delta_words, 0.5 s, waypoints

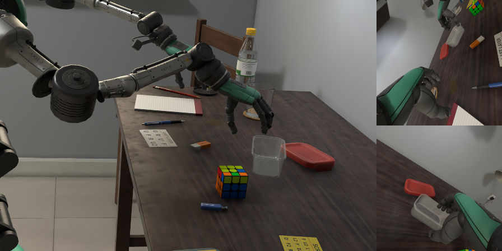R 199 494 1420, 22 98 -1, 97 -22 -9, 58, tips 15 10 124, 21 83 125, 4 84 125, -12 84 122, -28 86 109. L 61 487 1742, 36 93 10, -77 23 59, 72, tips 15 -3 125, 21 -90 125, 4 -91 125, -12 -91 122, -27 -92 108. Camera 1343, 3 33 94, 100 -9 0

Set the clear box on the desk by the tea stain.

R right 18 down 11 away 10 cw 2t499500500i500500500r500500500l501500500 L near 1 tipaway 0 open 1t500500500m500500500r500500500l500500500
